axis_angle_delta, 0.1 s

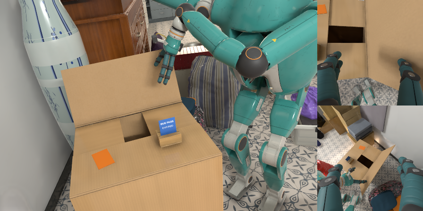R 406 -365 1229, 67 12 -73, 12 -99 -5, 126, tips 0 -75 146, 12 74 147, -12 74 147. L 407 -244 904, 33 -38 -86, -59 -80 13, 126, tips 0 75 146, 12 -74 147, -12 -74 147. Camera 1038 439 1259, -58 -66 -48, -69 71 -14

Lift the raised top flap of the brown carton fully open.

right position: 0.0 0.0 0.0; rotation: 0.57 -0.68 0.45 0.1
left position: -1.6 -2.6 -1.4; rotation: -0.83 -0.43 -0.36 0.3; thumb: 0.0 0.1 -0.1
